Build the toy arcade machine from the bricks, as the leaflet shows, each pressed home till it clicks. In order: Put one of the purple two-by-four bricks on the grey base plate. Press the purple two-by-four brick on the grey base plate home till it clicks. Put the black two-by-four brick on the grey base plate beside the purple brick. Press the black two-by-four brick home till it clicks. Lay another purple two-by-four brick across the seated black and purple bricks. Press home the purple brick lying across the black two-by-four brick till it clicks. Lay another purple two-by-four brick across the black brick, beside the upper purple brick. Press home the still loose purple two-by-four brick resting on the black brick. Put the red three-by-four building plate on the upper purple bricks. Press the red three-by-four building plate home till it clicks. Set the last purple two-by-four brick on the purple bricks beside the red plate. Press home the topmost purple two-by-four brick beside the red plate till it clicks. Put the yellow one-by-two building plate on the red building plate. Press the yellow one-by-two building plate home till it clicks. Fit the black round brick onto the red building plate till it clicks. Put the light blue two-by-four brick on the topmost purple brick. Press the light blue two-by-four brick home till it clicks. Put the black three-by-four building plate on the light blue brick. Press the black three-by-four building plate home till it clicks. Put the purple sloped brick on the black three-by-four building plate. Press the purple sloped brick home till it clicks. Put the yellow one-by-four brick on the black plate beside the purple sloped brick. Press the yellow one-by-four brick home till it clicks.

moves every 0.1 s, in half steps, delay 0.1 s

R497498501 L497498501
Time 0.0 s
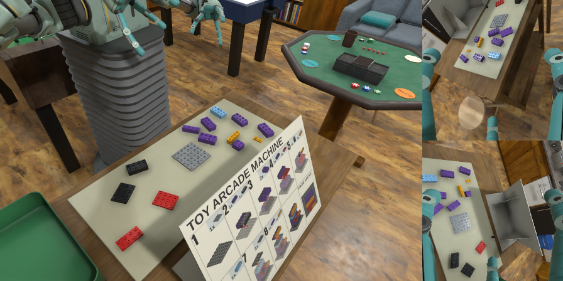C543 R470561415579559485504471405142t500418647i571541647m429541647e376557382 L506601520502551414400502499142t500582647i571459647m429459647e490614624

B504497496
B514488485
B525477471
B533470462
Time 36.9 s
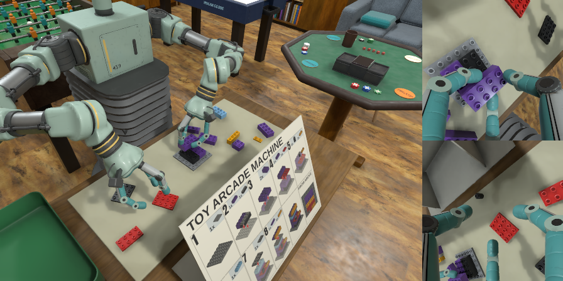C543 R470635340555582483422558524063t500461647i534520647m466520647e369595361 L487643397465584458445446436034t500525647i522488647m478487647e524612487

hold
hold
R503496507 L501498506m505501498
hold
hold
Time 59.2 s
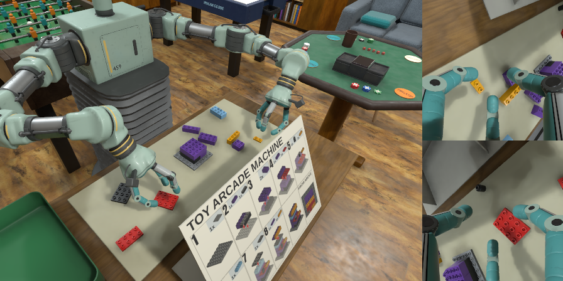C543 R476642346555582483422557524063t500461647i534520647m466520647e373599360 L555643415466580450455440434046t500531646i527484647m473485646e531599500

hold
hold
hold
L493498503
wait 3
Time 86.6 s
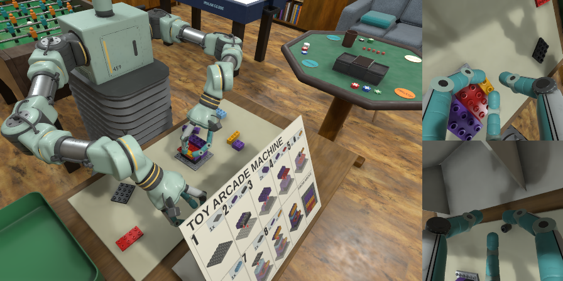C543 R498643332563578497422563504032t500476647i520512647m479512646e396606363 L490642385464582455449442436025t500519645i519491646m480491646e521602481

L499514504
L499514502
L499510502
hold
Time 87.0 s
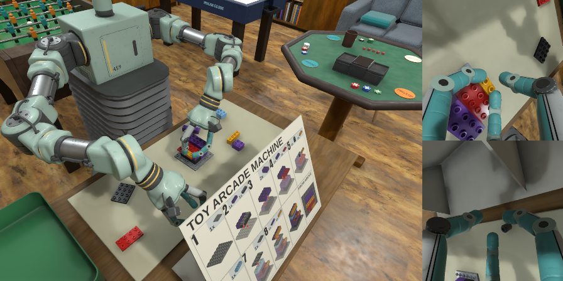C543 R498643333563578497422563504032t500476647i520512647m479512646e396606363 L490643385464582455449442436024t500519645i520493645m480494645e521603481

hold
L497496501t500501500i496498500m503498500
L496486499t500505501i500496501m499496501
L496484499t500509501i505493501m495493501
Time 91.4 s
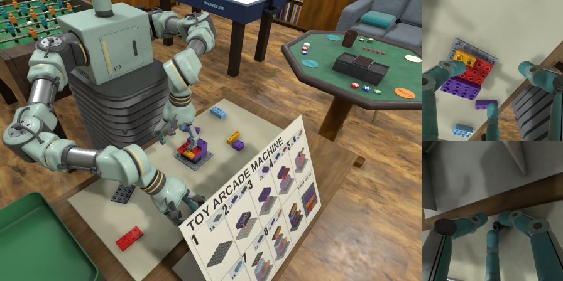C543 R497655337563578497422563504018t500484647i514508647m484509647e394613363 L481635393492599507407495464079t500548647i542476647m459476646e494576460

R501500503t500501500i499500500m502499500
Ri499500500m502499500
hold
Rm503500500
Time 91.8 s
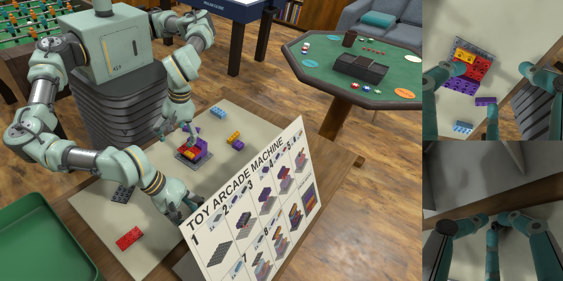C543 R497655337563578497422563504016t500485647i514508647m485508647e394613363 L481634393492599507407495464079t500548647i542476647m459476646e494576460

hold
R499494504 L513498520498498503500t500504500i503498500m496498500
R499490504 L532498550492490509500
R499472504i498500499 L554498581486484514500m497498500
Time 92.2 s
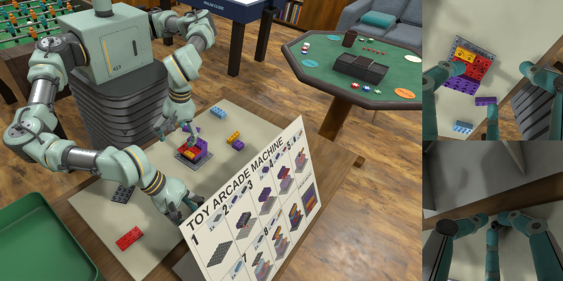C543 R497655337563578497422563504016t500485647i515508647m486508647e394613363 L482634394491599506407494463083t500550647i543475647m457475647e495575460

R499440509i497500499m503500499 L566498604482478519500
R494420527500502500500 L571498614481476521500e634534639
R484422557500504500500m503499499e478470493 L570500618481474521500e621548647
R476440587500506500500 L570500616481476521500e602550654
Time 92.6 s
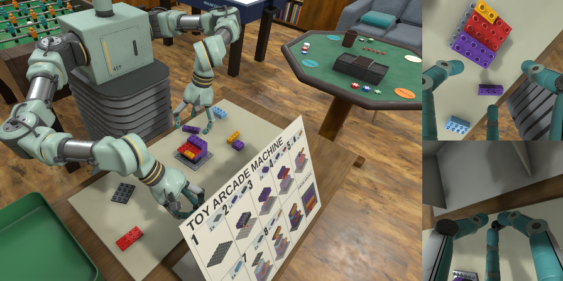C543 R497644341563578496422563505016t500485647i515508647m486508647e392607362 L494634414479597491416478451087t500551647i544474647m455474647e523580488

R470462607500506500500i497500499 L570502616481476521500e582550655
R470474617500506500500i496500499 L571500614481476521500e565552658
R470480622501506498500 L572500615481474521500e550554663
R470480622501506498500 L571504614481476521500e534552659
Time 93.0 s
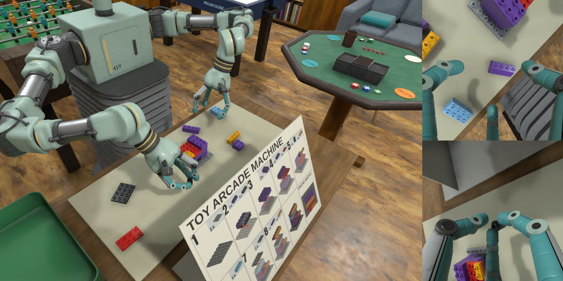C543 R492639358563578494423563508016t500485647i514508647m486508647e386606361 L505634431471593478426463444087t500552647i545474647m455474647e533586509

R470480622501506498500m504499498 L567514609483476522500
R469482619i496500498 L552526587486482517500
R469480616502504501500 L531536551
R471488601502504501500 L510534521497496505500
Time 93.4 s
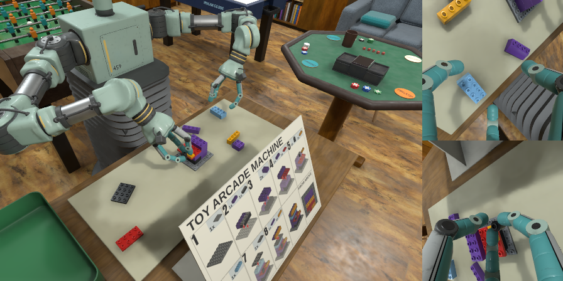C543 R487636379563577491424564511016t500485647i514508647m486508647e384604361 L516637448464586464439449439087t500552647i545474647m455474647e538595537

R477498578m504500498 L501522503
R486508551
R492510526
R495508511500500500500i495500499 L499498502
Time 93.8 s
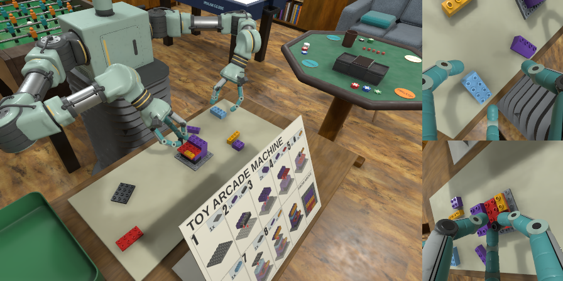C543 R483636392563577491424564512016t500485647i514508647m486508646e387603361 L517641449463585463440448439087t500552647i545474647m455474647e537599541

R498504503
hold
Ri495499498 L497498501
hold
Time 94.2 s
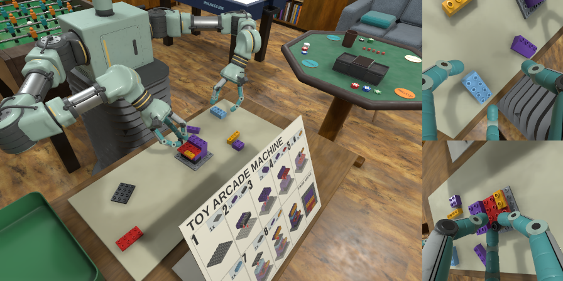C543 R483637392563577491424564512016t500485647i514509647m486508646e387604361 L517641449463585463440448439087t500552647i545474647m455474647e537599541

hold
Ri495499498
hold
R497498498m505499499 L496498499
Ri495498498
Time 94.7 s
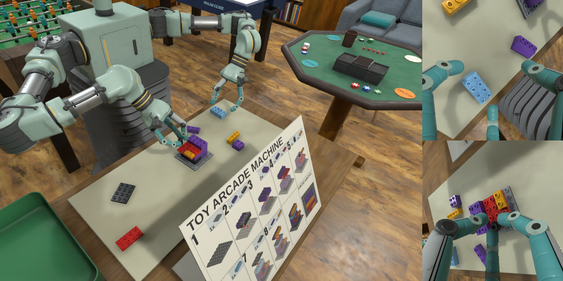C543 R483637392563577491424564512016t500485647i514508647m486508647e387604361 L516642449463585463440448439087t500552647i545474647m455474647e537599541

hold
hold
hold
R497510501
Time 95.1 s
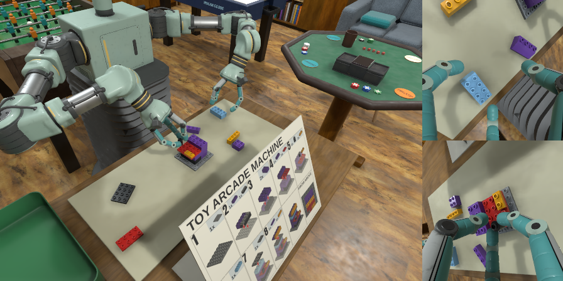C543 R483637392563577491424564512015t500485647i514507647m486508647e387604361 L516642449463585463440448439087t500552647i545474647m455474647e537599541

R497520501m505500498
R497524501
R497518501m506500498
R497512501i495500498
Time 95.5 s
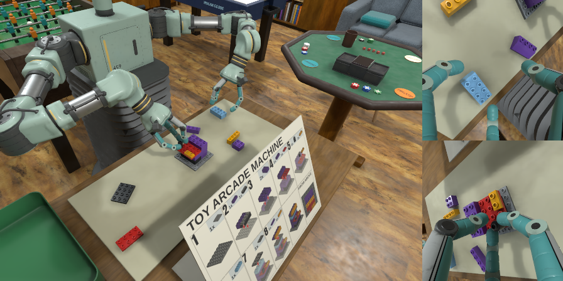C543 R483641392563577491424564512015t500485647i514507647m486508647e386606361 L516642449463585463440448439087t500552647i545474647m455474647e537599541

R497506501
hold
hold
hold
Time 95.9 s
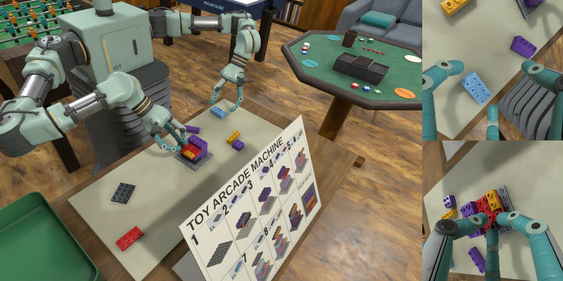C543 R483642392563577491424564512015t500485647i514507646m486508647e386607361 L516642449463585463440448439087t500552647i545474647m455474647e537599541

R499504502
R499506502m506500498
R499510502i495501498
R499512502
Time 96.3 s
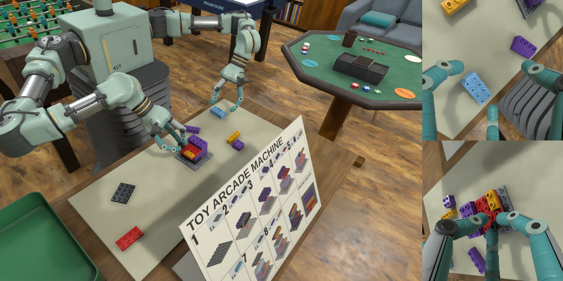C543 R483642392563577490424564512015t500485647i514507646m486507647e386607361 L516642449463585463440448439087t500552647i545474647m455474647e537599541

hold
Ri494502499
hold
Ri494503499m505502498
hold
R499502502t500496500i498505499m502505499
R499494502t500491499i503508499m496508499
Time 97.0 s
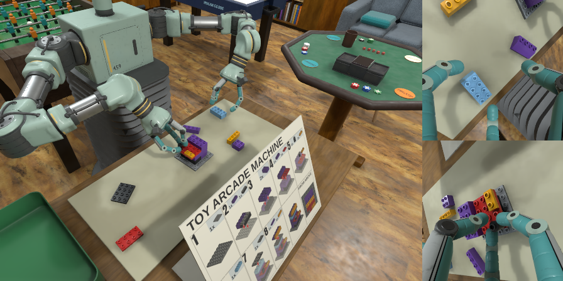C543 R483643392563577490424564512014t500485647i514507646m486507646e386608361 L516642449463585463440448439087t500552647i545474647m455474647e537599541

R501486503t500492500i504509500m495509500
Ri505507500m494506500
R499488502501500498500i505500501m495500501
Ri504497501m497498501
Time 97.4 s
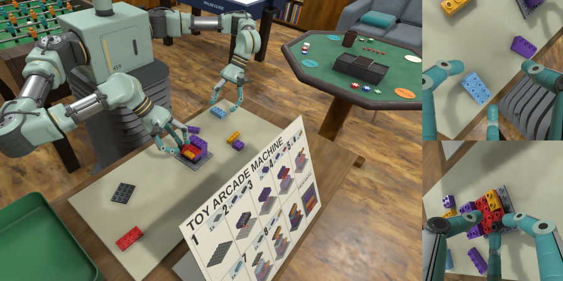C543 R483642392563577491424563512032t500476647i518516646m481515645e386607361 L516642449463585463440448439087t500552647i545474647m455474647e537599541

Rm499497501
hold
R499494502m500499500 L496500502
R499482502 L488516511
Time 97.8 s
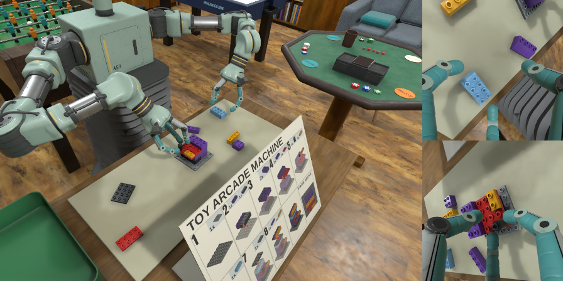C543 R483642392563577491424564513033t500476647i521513647m479512647e386607361 L516642449463585463440448439087t500552647i545474647m455474647e537599541

R499466502 L480534520
R499458502 L478548522501500498500
R499458502 L483548518t500496500i497502500m504502500
R499472502 L491542511t500495500i496503500
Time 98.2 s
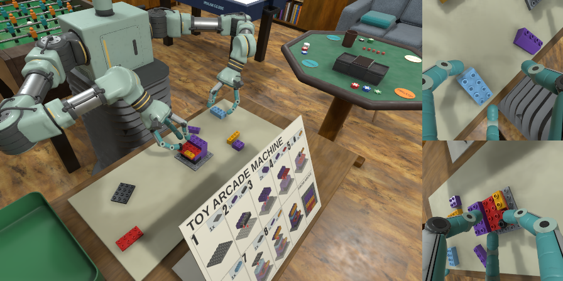C543 R483636392563577491424564513033t500476647i521513647m479512646e387604361 L513649452464586464440449439086t500551647i544474647m456474647e537603544

L495530504t500495500m504503500
L497518501t500495500i496502500m504503500
L497510501t500498500
R497496501 Lt500495499i493504499m506503499
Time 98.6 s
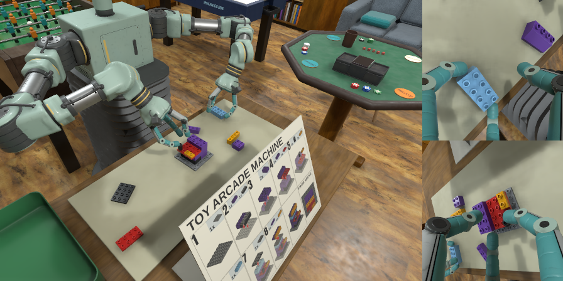C543 R483634392563577491424564513033t500476647i521513647m479512646e387603361 L513653452464586464440449439075t500545647i540477647m460477647e537605544

Lt500499500i498501500m502501500
Lt500496499i494503499m506503499
Lt500501500i499499500m501499500
hold
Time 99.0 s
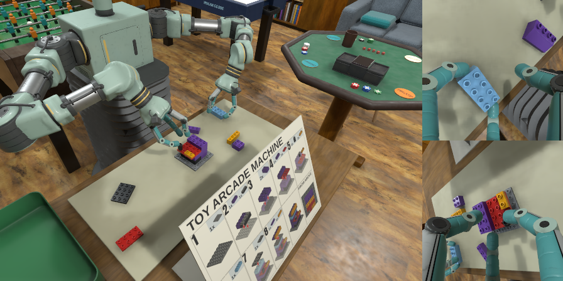C543 R483634392563577491424564513033t500476647i521513647m479512646e387602361 L513654452464586464440449439070t500542646i538479647m462479646e537605544

R497498498500502500500t500496500i503502500m496502500 Lt500502501
R487498491502512501500t500488500i510506500m489506500 L499492502
R475498483502526501500t500486500i513507500m487507500 L498484499i498500500m502499501
R463498476503536502500 L495460489i498500500
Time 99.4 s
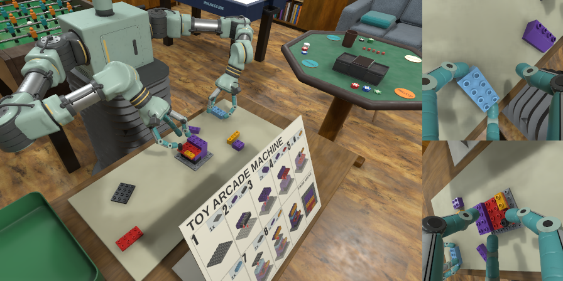C543 R482634391563577489424564516047t500468647i527516647m473516646e387602361 L513653452464586464440449439072t500544647i539478647m461478646e537605544

R457498471503542502500m495503500 L487440472
R456498469502544504500i502501500 L475436443498496499500
R454500467502544504500 L465446415i497500500m503501500
R456500466502544504500 L460458397500494500500m503501499
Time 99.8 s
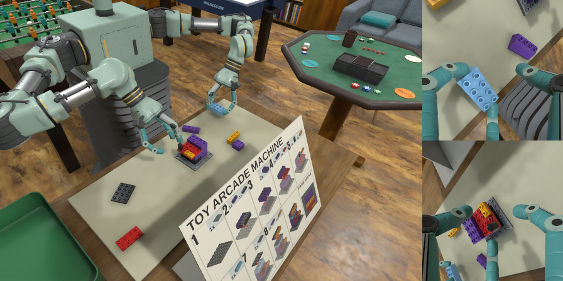C543 R474634384556579474431562538063t500461647i534520647m466519646e384600361 L510644444465586463441449438072t500544647i539478647m461477647e538601535

R456500466503546502500 L460464390500494500500
R456498469503546502500 L459464389500494500500i497501500m503501499
R455498470503546502500 L456464389498494499500
R455498470502544504500 L457464390498494499500
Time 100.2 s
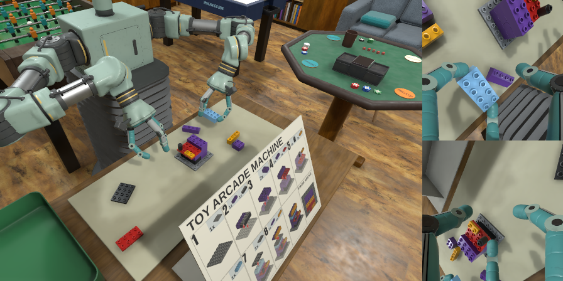C543 R466635377546580461443560557063t500461647i534520647m466520646e382597361 L503638424466586462443449436072t500544647i539478647m462478647e536597515

R456498469504544505500 L457466390498492499500i496501499m503501499
R459498468505544503500e496470502 L459468391
R459498468505546503500e498464503 L460470397498494499500
R456498469503546502500e497462505 L467480416
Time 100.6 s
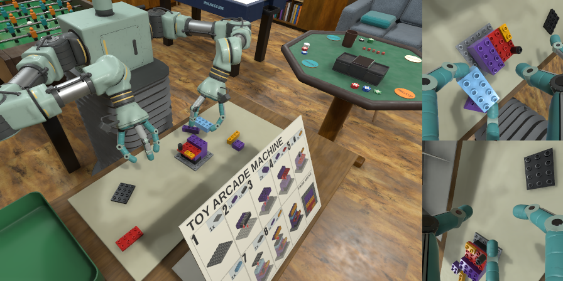C543 R458635371532582453460557572063t500461647i534520647m466520646e381592361 L496632404467586461445449434072t500544647i538478646m462478646e529592496

R456498469502546504500e495462504 L475494440498496499500m504501500
R456498469502544504500e494464506 L488502468
R459496468502544504500e492464504 L494506487
R459496468503544502500e496468507
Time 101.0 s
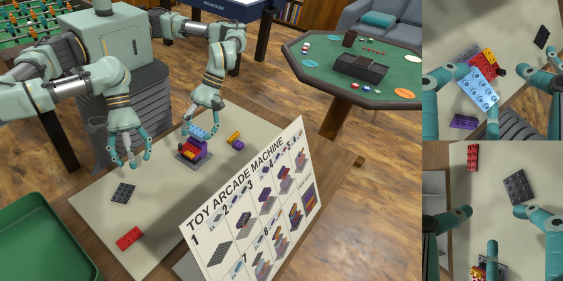C543 R450635365517584448480555581063t500461647i534520647m466520646e379585362 L493632396468586460446449433072t500544647i538478646m462478646e525592488

R459496468503546502500e498472506 L501502503500500500500
R459500468503546502500e495478504 Li496501500
R459502468504544505500e498482503 L499498504
R462508470504542505500e501486503 Lm505501500
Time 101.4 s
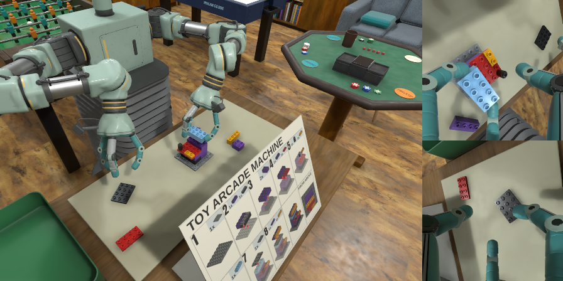C543 R442636358501585447502553585063t500461647i534520647m466520646e377581363 L493633395468586460446449433072t500544647i538478647m462478646e525592488

R466516475502540504500e504496501
R478528486502528501500e508510498
R490534493500516500500
R497526501
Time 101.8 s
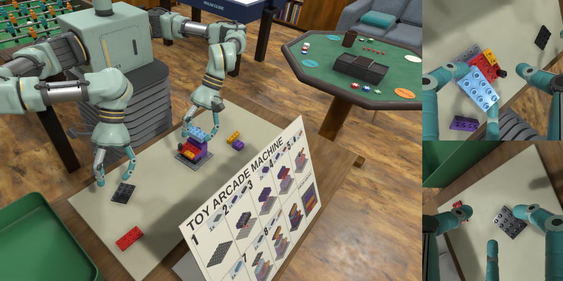C543 R438639355490586449517552584063t500461647i534520647m466520646e377580363 L493633396468586460446449433071t500544647i538478647m462479647e525592488

R499514502
Li495501500
Li495501499
hold
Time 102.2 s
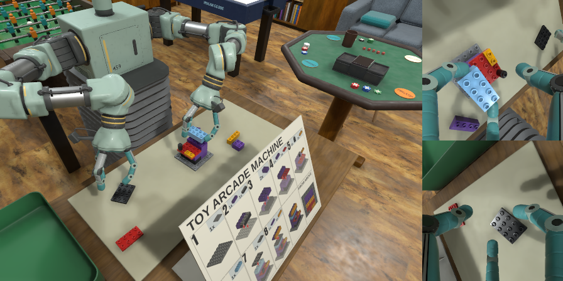C543 R438642354489586449518552584063t500461647i534520647m466520646e378582362 L493633396468586460446449433071t500544647i538478647m462479647e525592488

Lm505500499
Li495501499
R501496503
R501496506 L501498506
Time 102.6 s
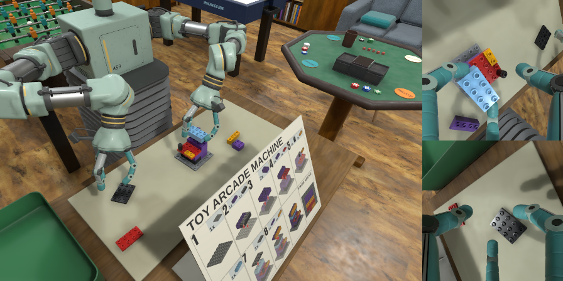C543 R438642354489586449518552584063t500461647i534520647m466520646e378582362 L493633396468586460446449433071t500544647i538478646m462478647e525592488

hold
hold
R501496503
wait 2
L499508502
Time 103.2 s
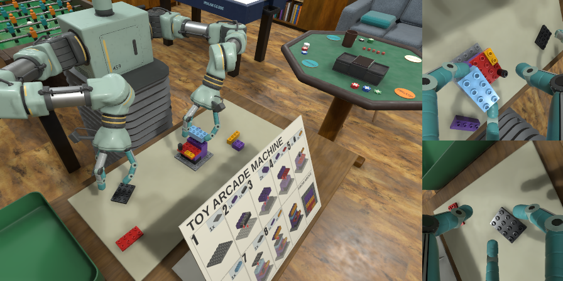C543 R438642355489586449518552584063t500461647i534520647m466520646e378582362 L493633396468586460446449433071t500544647i538478646m462478647e525592488

L499518502502498501500
L499522502
L499516502
L501510503i494500500
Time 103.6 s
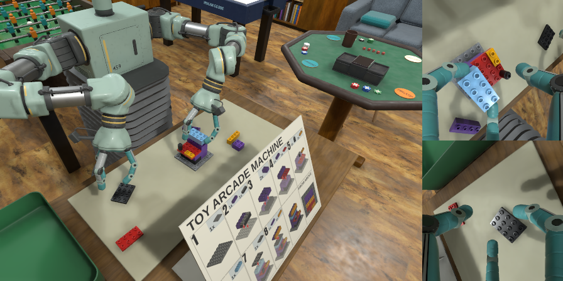C543 R438642355489586449518552584063t500461647i534520647m466520646e378582362 L493636396468586461447450432071t500544647i538478646m462478647e525594488

L501506503
Lm506501500
hold
hold
L499500502t500508500i503495500m498496500
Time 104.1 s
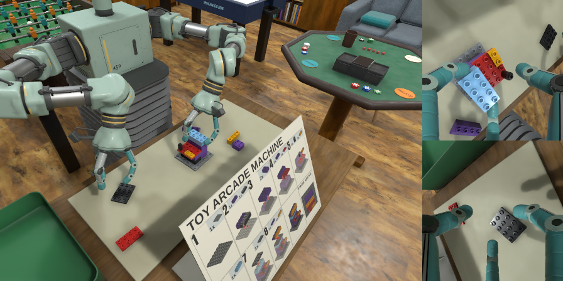C543 R438642355489586449518552584063t500461647i534520647m466520646e378582362 L494637396468586461447450432071t500544647i538479647m462479647e525595488

Li504494500m497494500
Li505494500m496494500
Li505498500m496496500
L498496503i504500500m496500500
